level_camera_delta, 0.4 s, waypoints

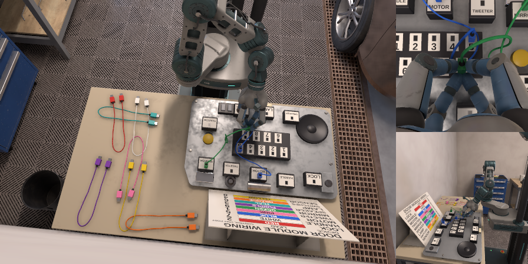R 204 960 423, -4 85 -53, -65 38 66, 10, tips 0 -19 156, 19 0 156, 0 10 153, -10 0 153. Base. Camera 1074, 1 93 38, 100 -1 0

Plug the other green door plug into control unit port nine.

R499523484494498500490t500512494i481500490m500490494r509500495 B500500500
